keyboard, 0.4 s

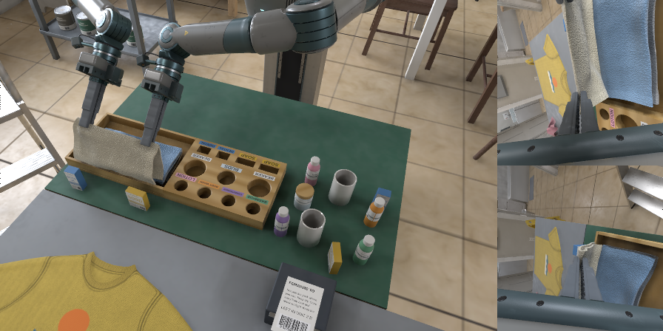R -405 681 727, -27 64 -72, 22 77 60, 5. L -237 681 663, -27 64 -72, 22 77 60, 5. Camera 1579, 1 76 65, 100 -2 0

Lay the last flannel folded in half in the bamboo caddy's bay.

R> d7 f12 w18 L> d7 f12 w18
